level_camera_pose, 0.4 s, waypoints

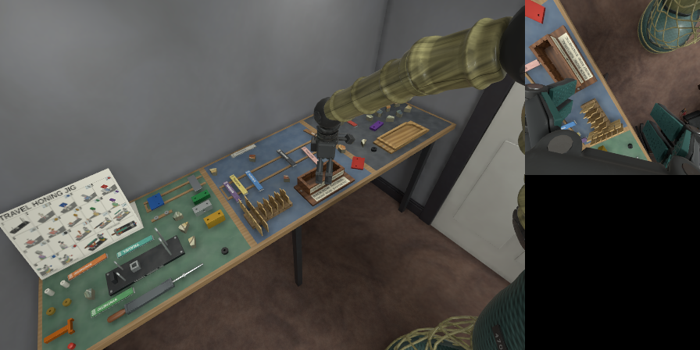R 142 661 659, 0 100 0, -23 0 -97, 111. Base. Camera 954, -8 71 70, 99 11 0
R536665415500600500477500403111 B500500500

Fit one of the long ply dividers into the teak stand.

R516676416500600500459500409034
